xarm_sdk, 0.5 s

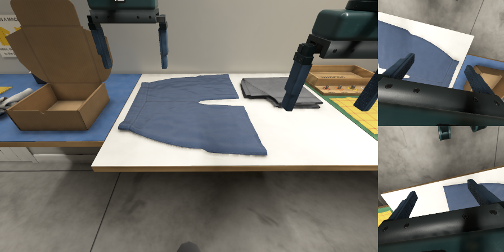R 354 -219 1049, 0 0 -100, 0 100 0, 110. L 485 112 1071, 0 0 -100, 0 100 0, 110. Base. Head 0 38. Camera 116 0 1186, 79 0 -61, 0 -100 0
right.set_servo_cartesian([354.1, -219.2, 1049.3, 180.0, 0.0, 180.0])
right.set_gripper_position(850)
left.set_servo_cartesian([485.4, 112.3, 1070.8, 180.0, 0.0, -180.0])
left.set_gripper_position(850)
base.move(0.0, 0.0, 0.0)
head.move(0.0, 37.9)

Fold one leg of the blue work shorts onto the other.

right.set_servo_cartesian([370.2, -217.7, 1047.4, 180.0, 0.0, 173.8])
right.set_gripper_position(777)
left.set_servo_cartesian([500.8, 129.2, 1065.9, 180.0, 0.0, -173.5])
left.set_gripper_position(780)
base.move(0.1, -0.1, 0.0)
head.move(0.0, 38.0)
